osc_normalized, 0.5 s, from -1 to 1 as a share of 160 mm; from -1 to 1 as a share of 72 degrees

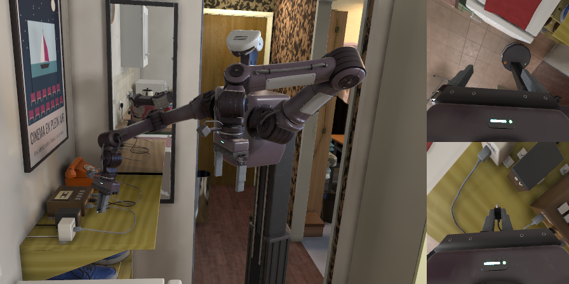R 559 -232 67, 24 8 -97, 51 -86 6, 14. L 319 357 375, 0 0 -100, 0 -100 0, 110. Base. Camera 797 1174 732, -45 -86 -26, -89 45 5

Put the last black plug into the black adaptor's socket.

[0.110, 0.006, -0.006, 0.035, 0.020, -0.500, 1.00, 0.000, 0.002, 0.000, 0.000, 0.000, 0.000, -1.00, 0.000, 0.000, 0.000]
